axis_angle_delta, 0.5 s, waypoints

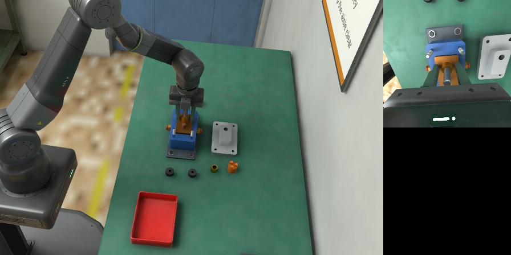R 497 312 84, 0 0 -100, 100 6 0, 38. Base. Camera 591 -696 1175, -4 66 -75, 99 14 6

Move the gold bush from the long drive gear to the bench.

position: 0.0 0.0 0.0; rotation: 0.53 -0.85 -0.03 0.3; gripper: 0.0
